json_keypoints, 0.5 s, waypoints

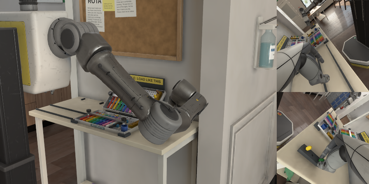R 447 -335 39, 26 0 -96, 0 100 0, 2, tips 16 36 135, 17 61 136, 7 47 80, -11 43 71. L 407 409 117, 0 0 -100, -2 100 0, 26, tips 14 -21 134, 16 -80 136, 7 -47 81, -11 -43 71. Camera -645 -1021 545, 77 59 -25, 60 -80 -1
{"right": {"points": [415.3, -335.1, 154.7, 447.1, -346.0, 39.0, 447.0, -323.7, 39.0], "thumb": [16.0, 35.5, 134.5], "index": [17.2, 61.0, 135.9], "middle": [7.0, 47.0, 79.7], "ring": [-10.5, 43.3, 71.1]}, "left": {"points": [407.7, 409.2, 236.7, 407.0, 432.3, 116.7, 407.9, 386.1, 116.7], "thumb": [13.7, -21.1, 134.3], "index": [16.4, -79.9, 135.6], "middle": [6.9, -47.1, 80.5], "ring": [-10.6, -43.5, 71.5]}}

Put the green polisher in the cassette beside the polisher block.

{"right": {"points": [415.3, -335.7, 167.3, 447.1, -345.4, 51.6, 447.0, -325.4, 51.6], "thumb": [16.3, 44.3, 132.4], "index": [18.2, 53.8, 133.7], "middle": [7.1, 47.2, 73.6], "ring": [-10.5, 43.4, 65.8]}, "left": {"points": [407.8, 409.0, 236.8, 407.1, 431.9, 116.8, 408.0, 386.0, 116.8], "thumb": [14.0, -20.9, 134.3], "index": [15.5, -79.6, 135.3], "middle": [6.9, -47.0, 80.5], "ring": [-10.5, -43.6, 71.5]}}
